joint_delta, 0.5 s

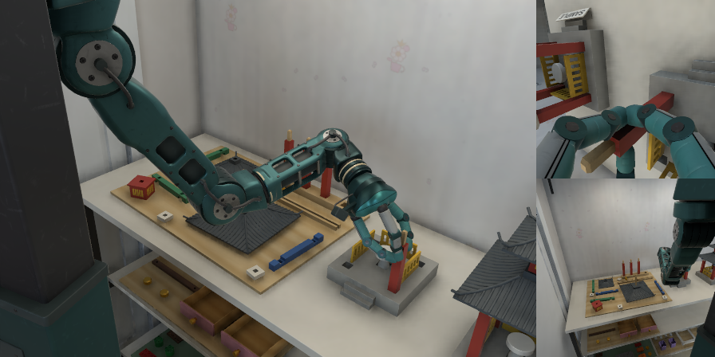R joints 35 27 79 -78 -97 -86, 348 -426 130, -22 -60 -77, 68 47 -56, 16, tips 0 -5 153, 6 3 154, -32 19 150. Torso joints 646. Base. Camera -465 -523 732, 79 36 -50, 42 -91 2

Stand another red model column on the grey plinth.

R501495524498497481518t500520488i474485480m499500501 B500500500
